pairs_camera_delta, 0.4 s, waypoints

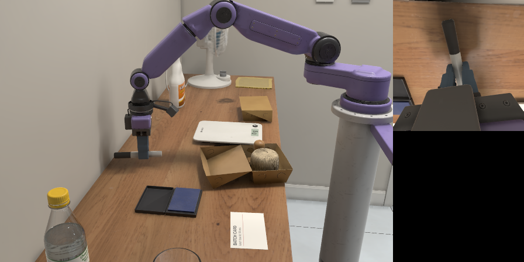R -150 62 1138, 0 92 39, -7 -39 92, 17. Camera 538, 0 -92 -39

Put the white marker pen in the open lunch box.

position x=+115 y=-29 z=-21 rotation rx=-0.1 ry=-25.5 rz=-11.2 grip=-17
